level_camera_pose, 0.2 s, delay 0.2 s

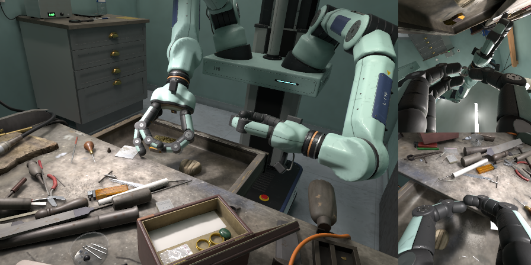R -69 351 588, -14 69 -71, -99 -7 13, 13, tips 0 -8 158, 15 6 159, -15 50 175. L 112 284 648, -79 1 61, -59 -31 -75, 10, tips 0 19 159, 15 -15 160, -15 -12 160. Camera 453, 3 45 89, 100 -6 0
R483588397486569429401493513013t500500500i500500500m500500500 L528571412421501561441469425010t500500500i500500500m500500500

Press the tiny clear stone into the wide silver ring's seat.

Rt500500499 L528571412421501561441469425000t500497498i500506496m500501499
